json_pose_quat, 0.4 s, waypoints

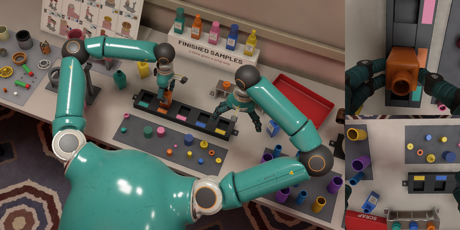R 370 -237 250, 0 0 -100, 0 100 0, 126, tips 0 -75 146, 12 74 147, -12 74 147. L 497 57 93, 1 -1 -100, -100 2 -1, 33, tips 0 25 145, 12 -25 146, -12 -25 146. Base. Camera -470 -301 1520, 52 18 -84, 35 -94 2
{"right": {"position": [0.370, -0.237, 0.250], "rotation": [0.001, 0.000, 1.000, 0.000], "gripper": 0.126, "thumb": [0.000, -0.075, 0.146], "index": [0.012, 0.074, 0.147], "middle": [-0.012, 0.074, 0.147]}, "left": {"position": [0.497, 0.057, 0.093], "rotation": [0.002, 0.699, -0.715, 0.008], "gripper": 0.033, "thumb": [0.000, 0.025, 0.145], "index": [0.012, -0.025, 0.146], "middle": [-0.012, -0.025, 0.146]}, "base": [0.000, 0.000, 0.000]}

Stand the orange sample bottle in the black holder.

{"left": {"position": [0.498, 0.057, 0.076], "gripper": 0.018, "thumb": [0.000, 0.009, 0.140], "index": [0.012, -0.012, 0.142], "middle": [-0.012, -0.013, 0.143]}}
